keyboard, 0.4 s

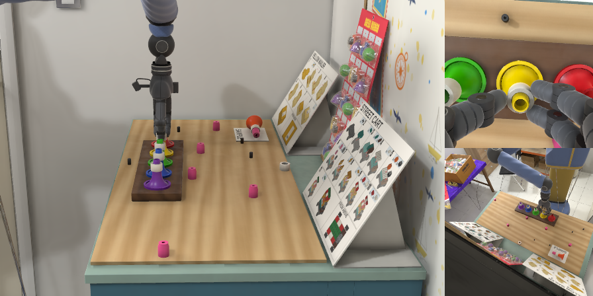R -176 591 1953, -1 100 -1, -4 1 100, 23, tips 0 -25 177, 15 22 178, -15 20 178. Base. Camera 695, 0 31 95, 100 -1 0

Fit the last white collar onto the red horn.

> d20 r34 s4 z23 thumb 0 -10 0 index 0 11 0 middle 0 13 0
